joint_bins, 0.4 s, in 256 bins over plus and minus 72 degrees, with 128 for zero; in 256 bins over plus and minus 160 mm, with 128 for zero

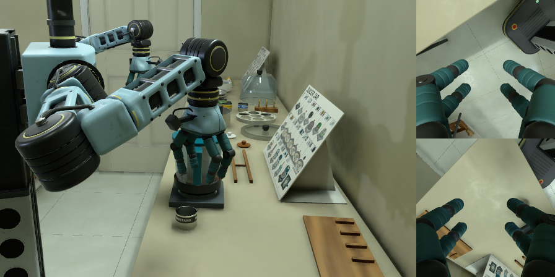R joints 121 106 -98 133 -80 112 89, 290 -393 216, 0 0 -100, -50 86 0, 54, tips 19 -35 131, 19 35 131, -19 35 131, -19 -35 131. L joints 123 92 -99 137 -73 105 -93, 306 314 225, 1 -1 -100, -77 -64 0, 43, tips 19 30 131, 19 -29 131, -19 -29 131, -19 29 131. Torso joints 678. Base. Camera 46 -1102 521, 32 90 -31, 94 -33 2

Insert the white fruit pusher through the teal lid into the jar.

128 128 128 128 128 128 128 123 128 128 128 128 128 128 128 128 128 128 128 128 132 142 126 123 120 135 109 97 128 128 128 128 128 128 128 128 128 128 128 128 128 128 128 128
